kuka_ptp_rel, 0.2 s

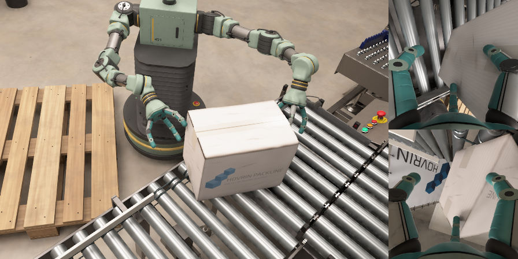R joints 76 8 -58 68 -149 48 105, 769 86 856, 76 57 -32, -56 82 13, 135, tips 0 -75 146, 65 37 146, -62 46 146. L joints 108 47 -93 35 -100 87 -54, 694 521 881, 57 -14 -81, 77 -23 59, 119, tips 0 70 147, 59 -34 147, -56 -32 147. Torso joints 96. Camera 1605 127 1788, -69 3 -73, -5 99 9

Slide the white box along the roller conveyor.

R: PTP_REL {A1 0.57, A2 -1.70, A3 1.29, A4 -8.33, A5 7.28, A6 -6.05, A7 -7.32}
R: GRIP(142.1)
R: SET_middle({middle_x 0.3, middle_y 1.1, middle_z -0.4})
L: PTP_REL {A1 -0.02, A2 1.16, A3 0.14, A4 1.24, A5 -0.15, A6 -0.81, A7 0.31}
L: GRIP(135.1)
L: SET_middle({middle_x -0.9, middle_y -0.4, middle_z -0.4})
